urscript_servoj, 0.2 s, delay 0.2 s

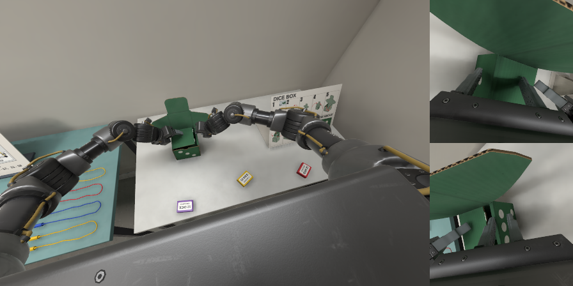R joints 54 24 -75 86 -42 -36 131, 609 -67 123, 47 37 -80, -5 -90 -44, 24. L joints 55 24 -72 78 -44 -21 122, 618 69 115, 36 -48 -80, -4 -86 50, 78. Torso joints 942. Base. Camera 115 -18 765, 53 -14 -84, -26 -97 0
servoj([0.9464, 0.4235, -1.3078, 1.5095, -0.7309, -0.6318, 2.2804]) # right
rq_move(199) # right
servoj([0.9524, 0.4197, -1.2621, 1.3635, -0.7681, -0.3721, 2.1335]) # left
rq_move(74) # left
set_torso([0.942])
set_base([0.000, 0.000, 0.0000])

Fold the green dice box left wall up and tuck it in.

servoj([0.9459, 0.4084, -1.3163, 1.4815, -0.7364, -0.6296, 2.2743]) # right
rq_move(200) # right
servoj([0.9390, 0.3447, -1.3123, 1.2549, -0.7398, -0.4333, 2.0740]) # left
rq_move(85) # left
set_base([0.000, 0.000, 0.0002])
